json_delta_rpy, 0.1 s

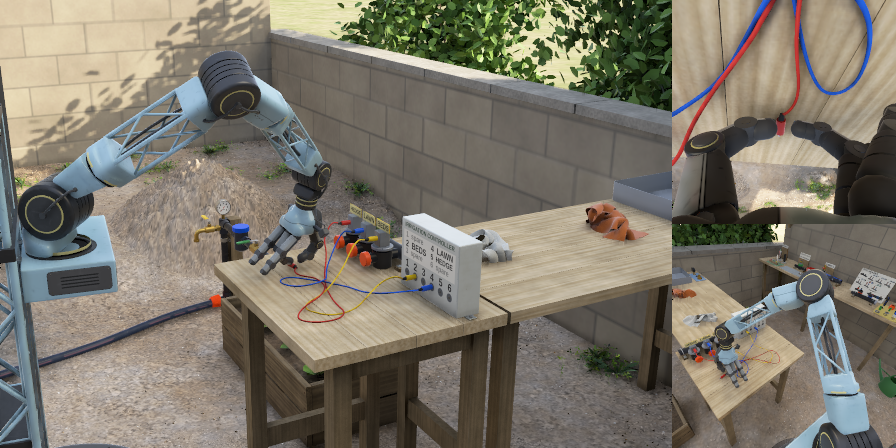R 673 156 24, -13 18 -98, -94 -35 7, 16, tips 0 -21 158, 30 125 157, 0 19 160, -30 122 159. Camera 84 -1986 883, 30 90 -32, 95 -32 0

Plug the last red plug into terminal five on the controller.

{"arm": {"position": {"x": -0.2, "y": -0.2, "z": -0.4}}}
